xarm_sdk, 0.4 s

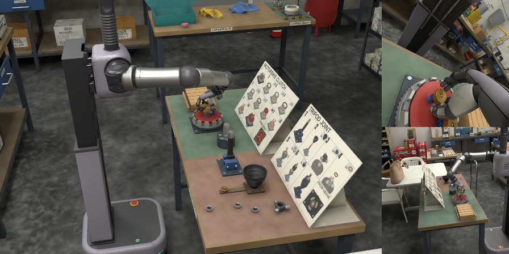R 457 -8 94, -1 0 -100, -84 54 0, 38, tips 12 14 105, 20 65 105, 6 65 106, -8 34 55. Base. Camera 97 -1825 1123, 13 85 -52, 99 -17 -2
arm.set_servo_cartesian([456.8, -8.0, 94.0, 179.8, -0.3, -122.5])
arm.set_gripper_position(401)
arm.move_thumb(12.4, 14.1, 104.6)
arm.move_index(19.8, 64.5, 105.5)
arm.move_middle(5.8, 64.9, 105.7)
arm.move_ring(-8.4, 34.2, 54.9)
base.move(0.0, 0.0, 0.0)

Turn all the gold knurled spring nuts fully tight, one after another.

arm.set_servo_cartesian([458.0, -7.0, 96.5, 179.8, -0.1, -75.7])
arm.set_gripper_position(399)
arm.move_thumb(12.6, 14.3, 104.5)
arm.move_index(19.6, 64.7, 105.4)
arm.move_middle(5.8, 65.4, 105.7)
arm.move_ring(-8.4, 34.2, 55.2)
base.move(0.0, 0.1, 0.0)
